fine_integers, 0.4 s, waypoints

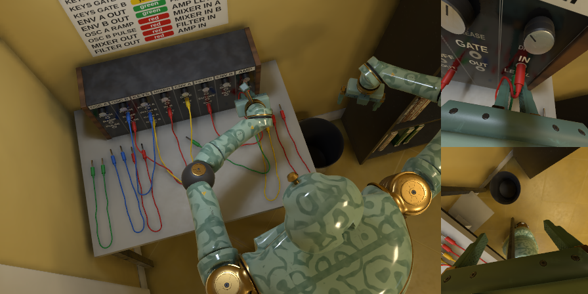R 415 -435 924, 0 -1 -100, -66 -75 1, 110. L 626 -114 934, 74 -20 -65, -24 -97 2, 18. Base. Camera 20 225 2227, 34 -12 -93, -46 -89 -6
41515,-43480,92363,29318,-11095,-26,11000,62632,-11428,93441,27265,-3169,12614,1788,0,0,0

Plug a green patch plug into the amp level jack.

41403,-43436,92431,29317,-11094,-6,11000,62310,-11368,93608,27280,-3166,12625,2345,-42,13,1
